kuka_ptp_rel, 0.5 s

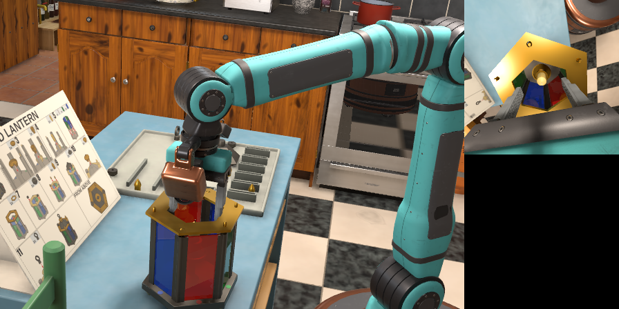R joints -13 -2 104 0 78 -51, 619 128 183, 0 0 -100, -90 44 1, 78. Camera 789 1118 731, -21 -89 -39, -98 19 8

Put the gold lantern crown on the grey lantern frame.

PTP_REL {A1 -0.03, A2 0.13, A3 0.75, A4 0.00, A5 -0.88, A6 0.02}
GRIP(92.0)
